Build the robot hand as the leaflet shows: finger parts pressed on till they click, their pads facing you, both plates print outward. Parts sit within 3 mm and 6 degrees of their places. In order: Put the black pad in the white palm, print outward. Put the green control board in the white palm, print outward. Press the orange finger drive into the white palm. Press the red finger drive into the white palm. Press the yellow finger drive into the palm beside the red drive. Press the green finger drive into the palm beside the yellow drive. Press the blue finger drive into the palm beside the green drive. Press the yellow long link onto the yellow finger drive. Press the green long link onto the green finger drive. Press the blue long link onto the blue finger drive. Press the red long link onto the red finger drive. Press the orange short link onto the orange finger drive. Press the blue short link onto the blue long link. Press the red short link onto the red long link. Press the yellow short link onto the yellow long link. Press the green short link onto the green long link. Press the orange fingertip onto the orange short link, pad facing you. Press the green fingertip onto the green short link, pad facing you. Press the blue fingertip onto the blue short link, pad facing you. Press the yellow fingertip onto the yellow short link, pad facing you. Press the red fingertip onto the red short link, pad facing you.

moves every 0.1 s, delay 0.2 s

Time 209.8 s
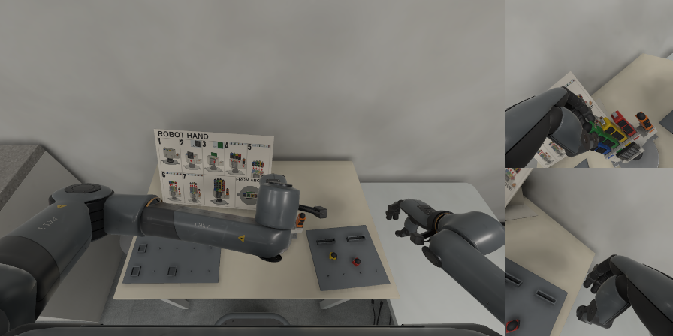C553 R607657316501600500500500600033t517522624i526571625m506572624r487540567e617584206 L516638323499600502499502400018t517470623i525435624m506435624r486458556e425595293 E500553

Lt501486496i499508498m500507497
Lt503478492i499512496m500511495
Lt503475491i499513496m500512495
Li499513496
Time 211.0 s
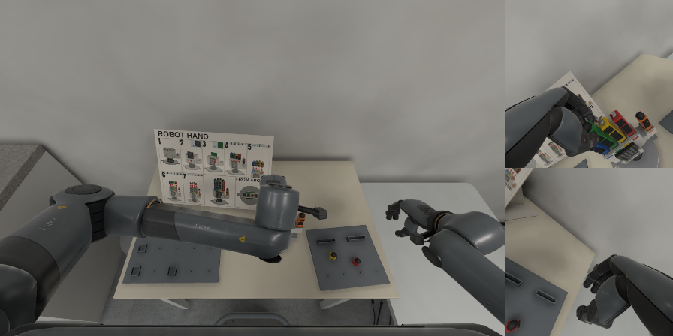C553 R607657316501600500500500600033t517522624i526571625m506572624r487540567e617584206 L516639323500600502499502400017t517469623i525436624m506436623r486457556e425595293 E500553

hold
L498510501
L499509501
L499509500
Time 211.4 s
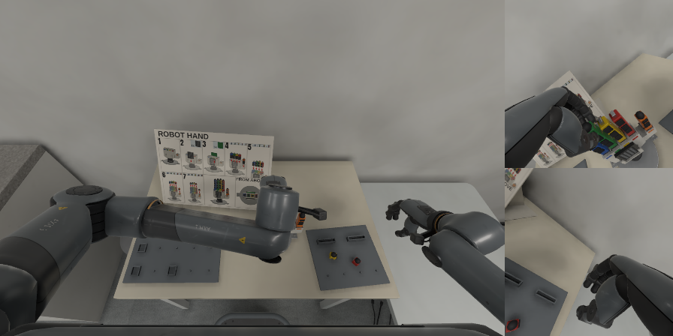C553 R607657316501600500500500600033t517522624i526571625m506572624r487540567e617584206 L516640323500600502499502400017t517469623i525436624m506436623r486457556e425595293 E500553

hold
hold
L498506501
L498503501
L499500501
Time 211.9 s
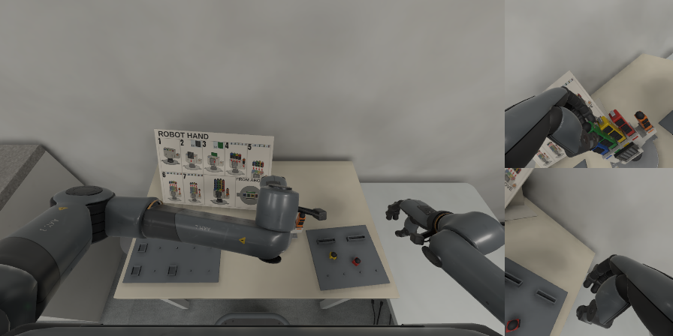C553 R607657316501600500500500600033t517522624i526571625m506572624r487540567e617584206 L516640323500600502499502400017t517469623i525436624m506436623r486457556e425595293 E500553

L499498500
L499498500
hold
hold
